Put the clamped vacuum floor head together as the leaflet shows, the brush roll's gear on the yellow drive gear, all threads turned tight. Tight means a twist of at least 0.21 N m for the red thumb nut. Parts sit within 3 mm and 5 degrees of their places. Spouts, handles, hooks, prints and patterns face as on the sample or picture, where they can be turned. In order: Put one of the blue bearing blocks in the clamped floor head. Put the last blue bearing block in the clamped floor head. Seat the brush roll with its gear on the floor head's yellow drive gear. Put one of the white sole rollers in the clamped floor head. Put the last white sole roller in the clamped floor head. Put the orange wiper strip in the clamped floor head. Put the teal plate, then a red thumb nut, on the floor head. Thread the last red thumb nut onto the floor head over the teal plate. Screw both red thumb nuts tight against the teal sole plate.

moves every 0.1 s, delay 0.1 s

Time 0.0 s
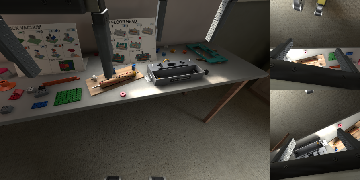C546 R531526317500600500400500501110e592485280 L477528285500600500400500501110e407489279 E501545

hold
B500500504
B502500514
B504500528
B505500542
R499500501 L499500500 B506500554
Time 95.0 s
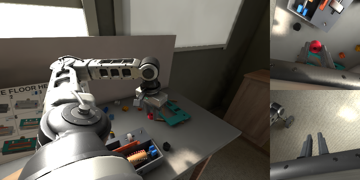C529 R610586162500600500595500468015e558540111 L520581339512599512430500572028e437533340 E563529

B566497453
B562497456
B556498460
B549498465
B541499471
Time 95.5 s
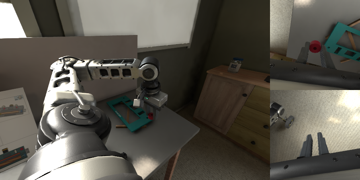C529 R610587162500600500595500468015e558540111 L520581339512599512430500572028e438533341 E563529

B531499478
R500499500 B521500485
L498499500 B510500493
B502500500
B499500507
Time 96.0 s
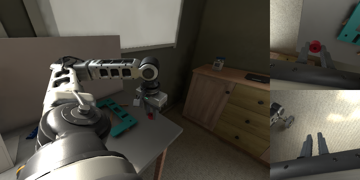C529 R610586162500600500595500468015e559540111 L520581339512599512430500572028e442533343 E563529

B500500513
B501500519
R500500501 B501500525
R500500501 L499500500500499500500 B500500531
B500500536
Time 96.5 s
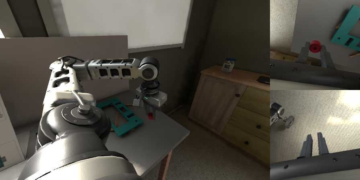C529 R610586163500600500595500468015e558540111 L520581339512599512430500572028e444533344 E563529

B500500542
B500500548
R500500501 B500500553
B500500557
B500500562
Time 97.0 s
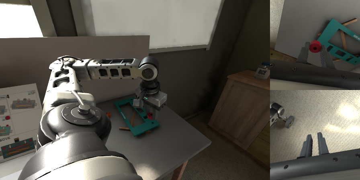C529 R610586163500600500595500468015e558540110 L520581339512599512430500571028e445533344 E563529

L499500500 B500500566
B500500570
B501500574
B501500577
R501500500 B500500580
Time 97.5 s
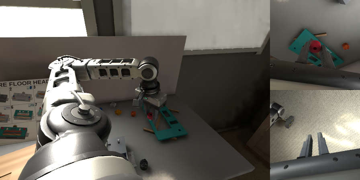C529 R610586163500600500595500468015e557540110 L520581339512599512430500571028e445533344 E563529

B500500582
B500500584
R500500501 B500500585
B500500587
B500500587
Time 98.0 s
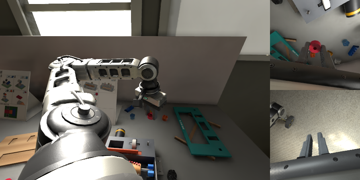C529 R610586163500600500595500468015e557539109 L520581339512599512430500571028e445533344 E563529

B500500587
B500500587
B500500587
B500500585
B500500583
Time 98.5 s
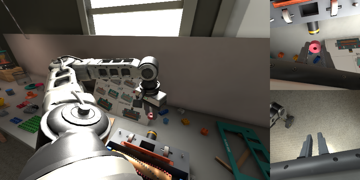C529 R610586163500600500595500468015e557539110 L520581339512599512430500571028e445533344 E563529

B500500582
B500500580
B500500576
R500500499 B500500573
B500500570
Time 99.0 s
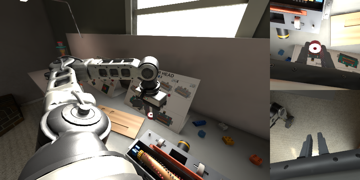C529 R610586163500600500595500468015e558539110 L520581339512599512430500571028e445533344 E563529

B500500566
B501500561
B501500557
B500500552
B500500547
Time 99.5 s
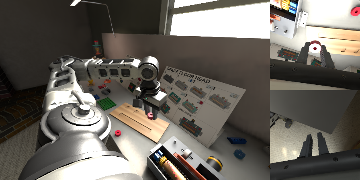C529 R610586163500600500595500468015e560539111 L520581339512599512430500571028e442533343 E563529

L500500500 B500500541
B500500536
R499500499 L501500500 B500500530
R499500499 B500500524
B500500518
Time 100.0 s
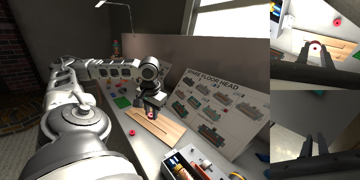C529 R610586163500600500595500468015e559540111 L520581339512599512430500571028e443533343 E563529

R500500499 L501500500 B500500512
B500500506
hold
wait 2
E489505
E465517
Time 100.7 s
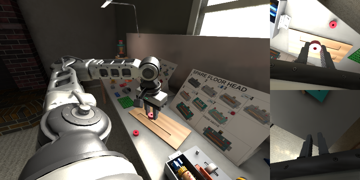C529 R610586163500600500595500468015e560540111 L520581339512599512430500571028e442533343 E563529

E431533
E398549
E374561
E364566
E368564
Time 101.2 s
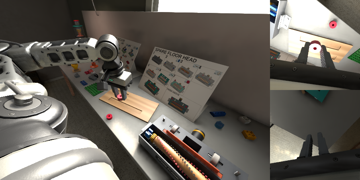C539 R626583206500600500600500504015e598536141 L479577339507599515409500541028e405529315 E542539

E388554
E420538
hold
hold
hold
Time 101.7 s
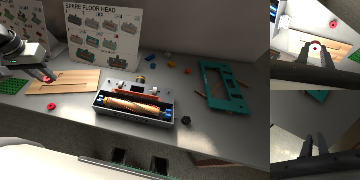C554 R620577277500600500583500556015e630531206 L425572313498599517401500488028e375524254 E510554

hold
hold
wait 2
R500501506500502500521
R500502513500505500500
R501503525500509500500
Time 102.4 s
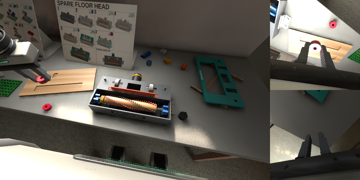C555 R619577281500600500582500557035e631530210 L424572312498599517401500485028e374524251 E509555

R502505536500513500500
R502506544500516500500
R502506548500518500500
R502506549500519500500
R502507550501519500500
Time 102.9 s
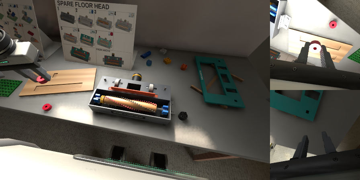C555 R620580300500600499594500535036e632527229 L424572311498599517401500485028e374524251 E509555

R503507550501518499500e491495546
R503506549500518499500e487493547
R503507548501518499500
R502509546501517500500
R502515540501515500500
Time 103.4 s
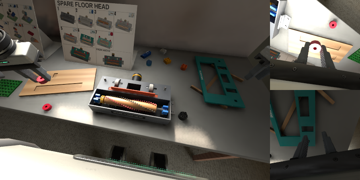C555 R621583326500600499600500501036e627524254 L424572311498599517401500485028e374524251 E509555

R502520531500512500500
R502522519500507499500
R501522510501503499500
R501517504
R500511501
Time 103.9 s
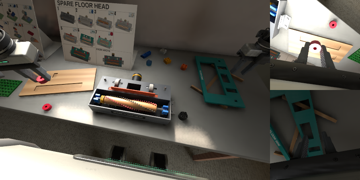C555 R621594340500600499599500483036e619529269 L424572311498599517401500485028e374524251 E509555

R500505500500500500500
R500502499
hold
hold
R500504500
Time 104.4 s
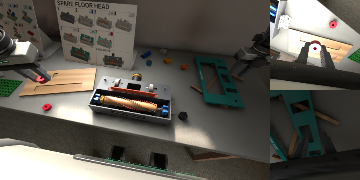C555 R621597340500600500599500483036e619530269 L424572311498599517401500485028e374524251 E509555

R500509499500501500500
R500514499
R501516499
R500514500
R500508500
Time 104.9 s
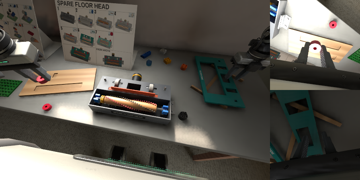C555 R622603340500600500598500482036e619532269 L424572311498599517401500485028e374524251 E509555

R500504500
hold
hold
R500499500501500500464
hold
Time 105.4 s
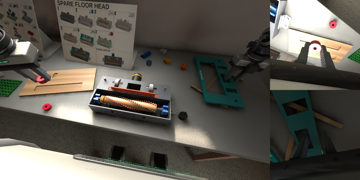C555 R622604340500600500598500482036e618533270 L424572311498599517401500485028e374524251 E509555

R500500500
hold
hold
R500500500500500500500
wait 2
R500490500
R499479500
R495466500500498500500
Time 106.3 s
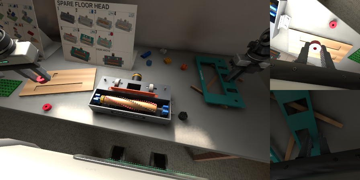C555 R621602340500600500598500482019e619531269 L424572311498599517401500485028e374524251 E509555

R488460499500495501500
R472463498500490501500
R458473496500485500500
R449485495500481500500
R447494495500480501500e496493505
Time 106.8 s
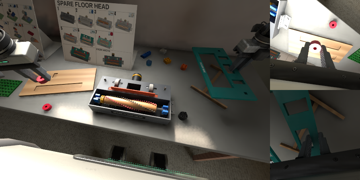C555 R611586339501600500600499496019e620526267 L424572311498599517401500485028e374524251 E509555

R447498495499480501500
R447498495499480501500
R447498495500480501500
R447499494500480501500
R447499495500481500500
